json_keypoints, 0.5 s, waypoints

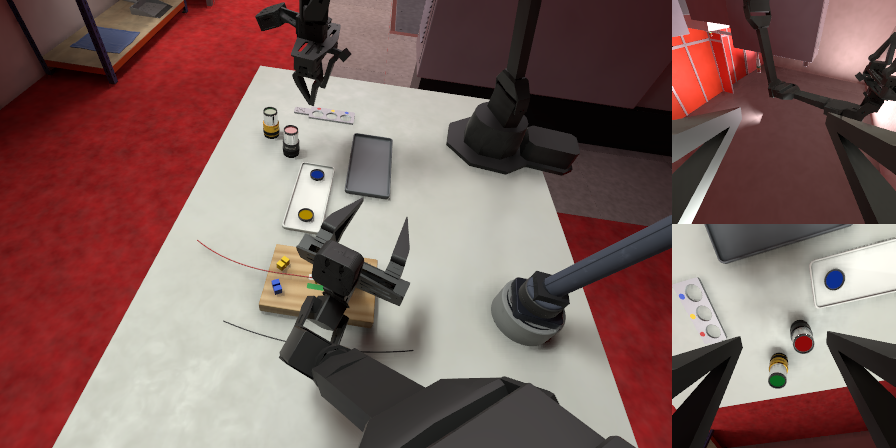R 459 -282 154, 1 -2 -100, 4 100 -2, 66. L 270 12 171, -20 -93 29, 98 -21 0, 66. Camera 270 367 552, 11 -64 -76, -96 -27 9
{"right": {"points": [456.9, -279.9, 274.0, 456.8, -325.4, 154.9, 460.4, -239.5, 153.2]}, "left": {"points": [294.0, 124.4, 135.4, 312.3, 3.2, 170.6, 228.2, 21.2, 171.0]}}

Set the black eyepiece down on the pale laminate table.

{"right": {"points": [453.4, -281.1, 276.7, 453.3, -326.6, 157.7, 456.8, -240.8, 155.9]}, "left": {"points": [293.9, 124.3, 135.3, 312.2, 3.1, 170.4, 228.3, 21.0, 170.8]}}
